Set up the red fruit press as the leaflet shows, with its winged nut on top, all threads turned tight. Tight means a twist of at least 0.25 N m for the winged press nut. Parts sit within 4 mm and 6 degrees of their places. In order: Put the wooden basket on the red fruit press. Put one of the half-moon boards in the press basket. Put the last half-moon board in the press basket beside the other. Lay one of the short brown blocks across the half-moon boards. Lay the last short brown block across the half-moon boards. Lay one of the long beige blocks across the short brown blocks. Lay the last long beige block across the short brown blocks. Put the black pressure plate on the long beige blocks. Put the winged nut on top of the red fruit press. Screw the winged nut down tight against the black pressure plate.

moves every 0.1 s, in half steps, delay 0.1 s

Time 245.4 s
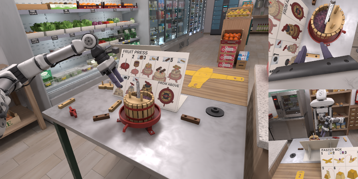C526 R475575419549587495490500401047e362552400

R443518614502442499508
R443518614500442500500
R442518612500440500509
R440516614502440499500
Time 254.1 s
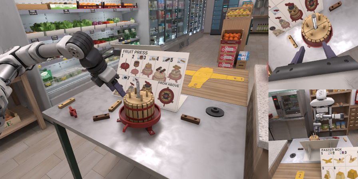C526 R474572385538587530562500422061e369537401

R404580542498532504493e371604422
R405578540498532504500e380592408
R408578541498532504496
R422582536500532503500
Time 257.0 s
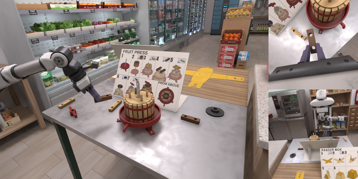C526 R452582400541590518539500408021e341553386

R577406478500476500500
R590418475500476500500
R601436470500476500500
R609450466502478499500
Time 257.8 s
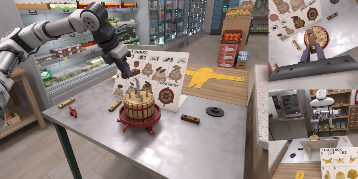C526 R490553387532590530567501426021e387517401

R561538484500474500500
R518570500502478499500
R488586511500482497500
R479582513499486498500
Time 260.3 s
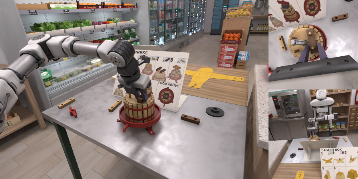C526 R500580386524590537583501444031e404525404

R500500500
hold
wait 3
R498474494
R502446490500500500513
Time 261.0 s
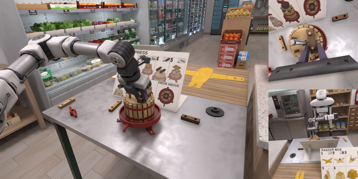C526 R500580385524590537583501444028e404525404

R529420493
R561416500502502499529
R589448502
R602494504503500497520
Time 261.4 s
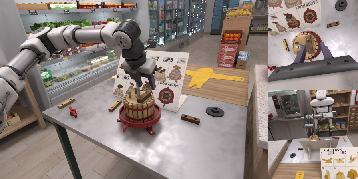C526 R508564384525589537583500444056e409519402

R600546502503500497500
R593580503503502497512
R586596501503502497500
R585598503503502497511
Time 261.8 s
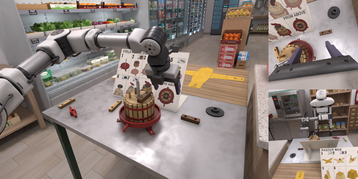C526 R528574385526588539582500443081e427522398

R585598503503500497500
R582598503503500497507
R572598503503502497500
R559592504503502497500
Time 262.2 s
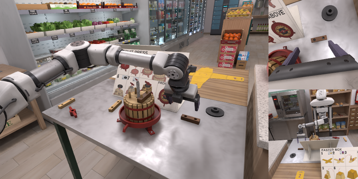C526 R545594385527587540582500443100e443532394

R535560504
R513526502
hold
hold
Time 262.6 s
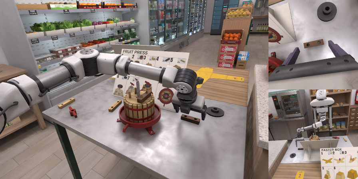C526 R552603386528587541582500443100e450540391

hold
hold
R505518506
R509536511500500497500
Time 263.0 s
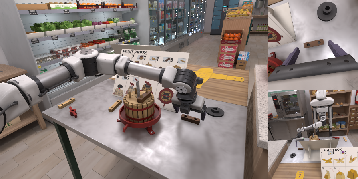C526 R551604386529587541582500443100e450540391

R511540512
R508528509500500500466
R504516507500500500500
R501510504
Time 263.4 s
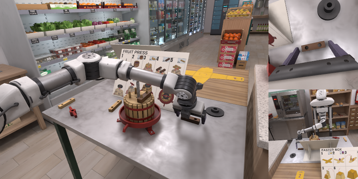C526 R553611388529587541582500443100e451544391

hold
hold
hold
hold
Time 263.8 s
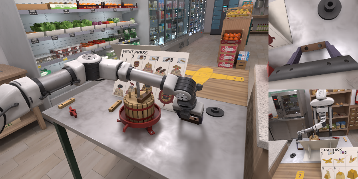C526 R553612388529586541582499443079e451545391

hold
R497470500500504500500
R493438501500510500500
R480406504500524500500
R470392505500538500500
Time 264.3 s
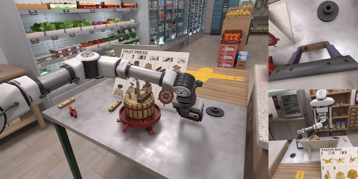C526 R553606389531586540580499440079e449541392

R463384506500544500500
R460384506498546501500
R453390507498548501500
R443396510500552500500e410478525
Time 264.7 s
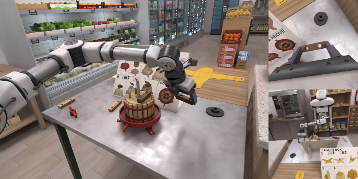C526 R546583389541586530560500420079e434530398

R425410515500552500500
R411426520498552501500
R399446522498552501500
R389462522498552501500
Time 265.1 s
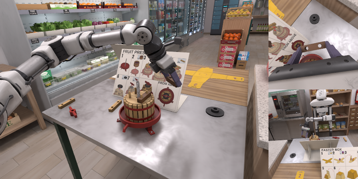C526 R531564392549586513527500404079e414527403

R384478525498548501500
R382484526498546501500
R381488527498546501500
R384494525498548501500
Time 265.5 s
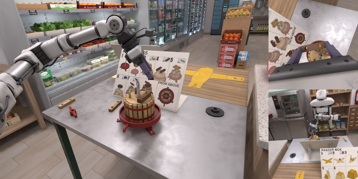C526 R508558398550586496492500400079e391534406

R408520514498550501500
R440548502498550501500e476568500
R481570490498546501500
R508574485498536501500
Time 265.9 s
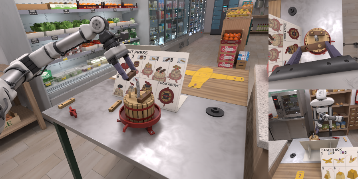C526 R489561401546586479459500409079e378545405

R515550487500520500500
hold
hold
hold
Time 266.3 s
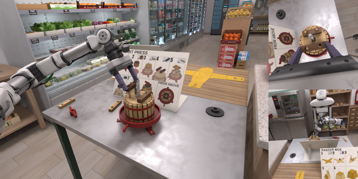C526 R490571399542586471444500417079e381553406

R502502496
R505504493
R503508495
R502510499
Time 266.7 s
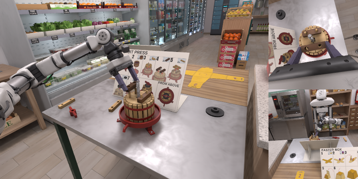C526 R491571398542586471444500417079e381553406

R500512500
R500516500
R500522500
R500528500
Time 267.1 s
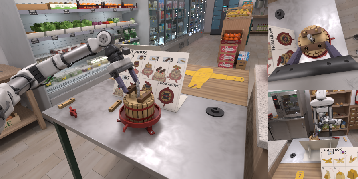C526 R491574398542586471444500417079e381554406

R500532500
R500530500
R500518500
R500506500
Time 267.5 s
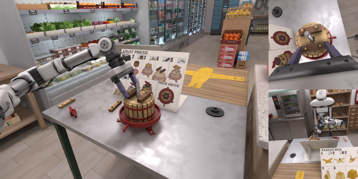C526 R491580398542586471444500417079e380557405

hold
hold
R500502500500500500513
hold
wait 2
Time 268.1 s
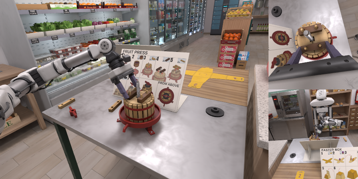C526 R491580398542586471444500417079e380558405

R500500500
hold
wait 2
R492476507
R482456513500494500500
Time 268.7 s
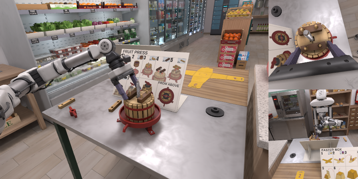C526 R491581398542586471444500417092e380558405

R467462521501470502500
R454486527501446502503
R441506533500432500500
R434516537500430500505
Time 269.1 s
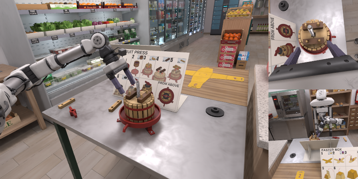C526 R485574402546587481461500408092e372553403

R429520538500430500500
R429522538498432501500
R427522538498432501500
R427522538500430503500
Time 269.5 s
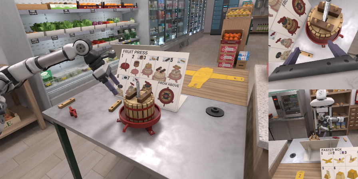C526 R471578410550587505510499401097e354552396

R424522537501430502500
R424520537500432500504e454494466
R422522536500432500500e462498469
R422522536498430501505
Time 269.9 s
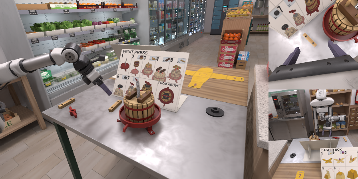C526 R455583418541587527556500417097e343550388

R423522533498430501500
R421522534498430501507
R420520533500430500500
R419520531500432500506
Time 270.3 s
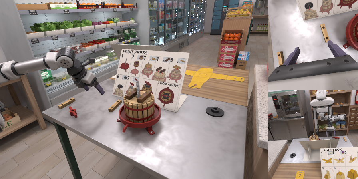C526 R439587425523587543589499454099e337548383

R420522530498432501500
R420522530498430501500
R422522529498430501500
R419522529498430501503
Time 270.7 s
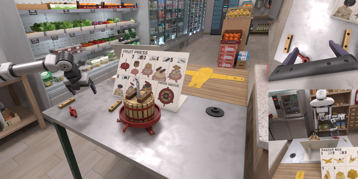C526 R422592432500588548600499501105e335548381

R419522526500432500500
R420522524500432500500
R422522523498432501500e504458502
R425524523498432501500e505444503
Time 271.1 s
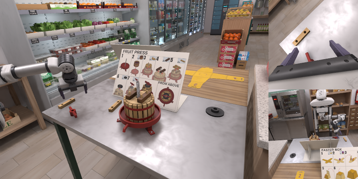C526 R406596437477588542587499549108e334549380

R436528518500434500500e512452508
R452536512500440500500e515486514
R474526507500462500500e515500514
hold
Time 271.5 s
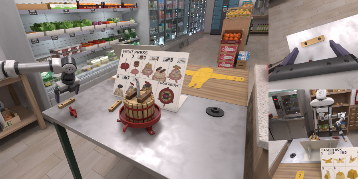C526 R392602442461588526556500583108e336541382

hold
hold
R492520507
R486538512500502500500
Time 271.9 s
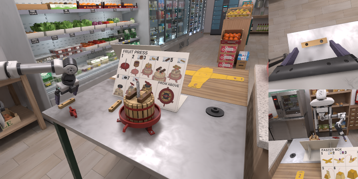C526 R391604442459588524550500586108e337542382

R485540510
R491528508
R493518504
R497510503
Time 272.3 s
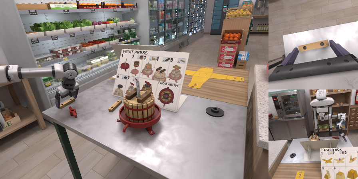C526 R389610444460588524551500586108e336545382

hold
hold
R500500500500500500482
hold
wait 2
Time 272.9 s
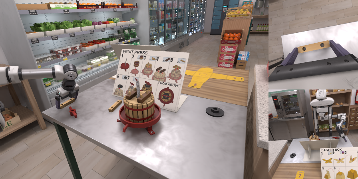C526 R388612444460588524551500586108e336545382

hold
hold
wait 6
R512472495500506500500
R529446488500512500500
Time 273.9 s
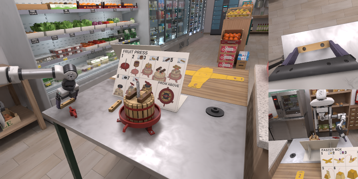C526 R388612444460588524551500586103e336545382

R561430479500526500500
R587432469500536500500
R606436463500544500500
R610440462500544500500
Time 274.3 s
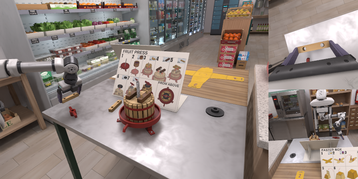C526 R400599440464588531565500576103e339539383

R612444463500544500500
R614450464500544500500
R617456464500546500500
R620460464500546500500
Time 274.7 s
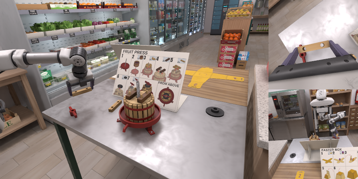C526 R423588432475588541585500552103e348532390

R621462466500544500500
R623464464499544498500
R623464464499544498500
R622464463500544500500
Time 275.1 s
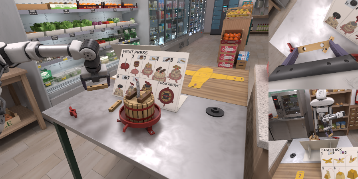C526 R448580424489588546597500522103e363528397

R622462463500544500500
R622462463500544500500
R623464461499544498500e587494517
R623464461500546500500e588498513
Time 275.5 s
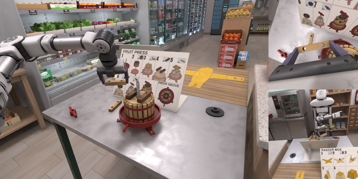C526 R473572416504588547600501491103e381524402

R622466460502546499500
R613472457502546499500
R570504452499544498500
R523538451499538498500
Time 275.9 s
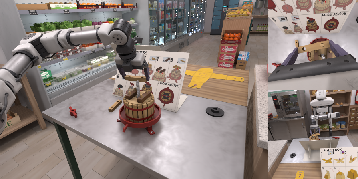C526 R498565407519588543591501459103e399523404

R495538467499524498500
hold
hold
hold
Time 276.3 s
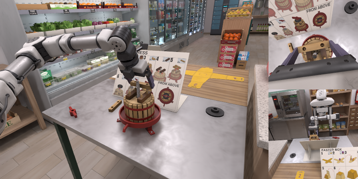C526 R501570400527588538582500443103e398527405

R496504495
R495506491
R496508493
R500510497500498500500
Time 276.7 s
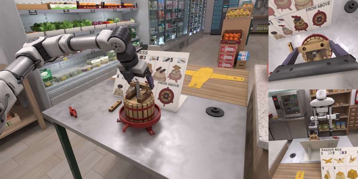C526 R500571399527588538582500443103e398527405

R500514500
R500516500
R499518498
R499518498
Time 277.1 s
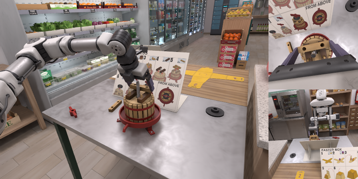C526 R500573399526588539583500444103e399528405

hold
R500504500
R500504500500500500500
hold
R500504500500500500510
hold
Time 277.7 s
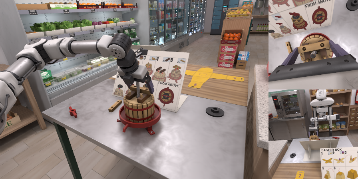C526 R500575398527588539583500444103e398529405

hold
R501502502
hold
hold
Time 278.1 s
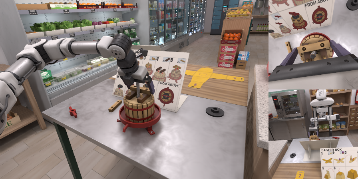C526 R500576398526588539583500444110e398529405

hold
R496476495
R489450496500500500488
R470422508500498500500
R450414522500496500471
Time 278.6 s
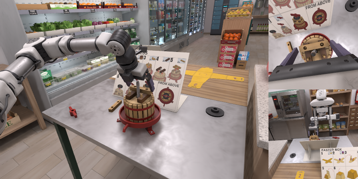C526 R499571398527588539583500444110e398527405

R430440535500494500500
R415480543500492500471
R412532542500492500500
R418566537500492500488
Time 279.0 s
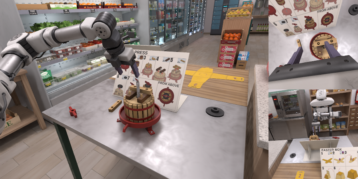C526 R486559404525588540585500447069e384523402

R422584536e420556488
R424586535500494500488e419560483
R426588533500494500500e425558478
R434590531500494500500e434554476
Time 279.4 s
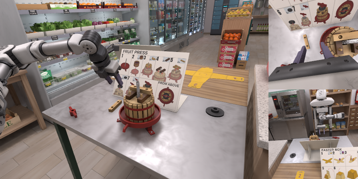C526 R469575412523588541587500451045e366534400

R454588524498494501500e456548483
R476586518e481548493
R495582512500496500500
R502576509
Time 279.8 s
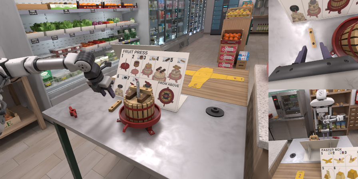C526 R459593418521588541589500455045e356545396

R503552503500498500500
hold
hold
hold
